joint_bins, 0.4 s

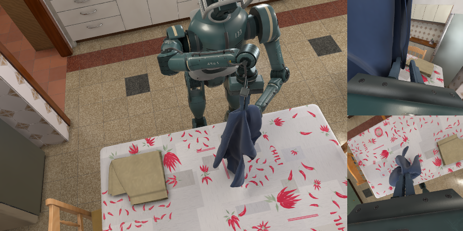R joints 124 14 -89 67 103 -104 -113, 518 -64 565, 26 -5 -96, -22 -98 -1, 4. L joints 22 18 -50 96 95 -14 -66, 473 -97 228, 46 -89 2, -89 -46 -1, 24. Torso joints 485. Base. Camera 997 -340 1404, -52 2 -85, 22 97 -11

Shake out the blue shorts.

128 128 128 128 128 128 128 0 130 125 127 125 127 128 129 41 128 128 128 128
